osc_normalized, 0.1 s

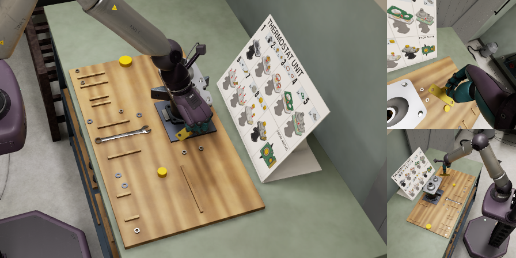R 575 -134 991, -1 19 -98, 47 -86 -17, 0, tips 15 39 124, 24 53 126, 7 52 125, -10 42 56, -22 42 51. Base. Camera 175 -1045 2104, 26 61 -75, 94 -35 5

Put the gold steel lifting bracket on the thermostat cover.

[0.042, 0.087, 0.079, -0.076, 0.005, -0.165, 1.00, 0.000, 0.000, 0.000, 0.000, 0.000, 0.000, 0.000, 0.000, 0.000, 0.000, 0.000, 0.000, 0.000, 0.000, 0.000, 0.000, 0.000, 0.000]
